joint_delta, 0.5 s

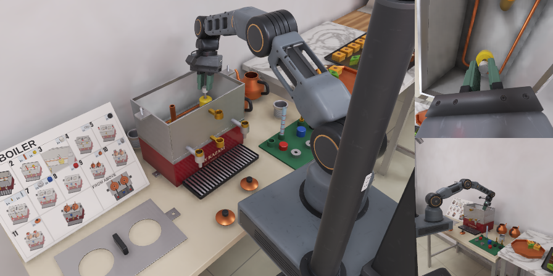R joints 5 57 55 14 82 -138, 623 -6 977, -22 26 -94, 78 63 -1, 19. Torso joints 544. Base. Camera -268 540 1604, 66 -40 -63, -55 -83 -5

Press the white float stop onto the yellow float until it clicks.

R500515503501483496481 B500500500
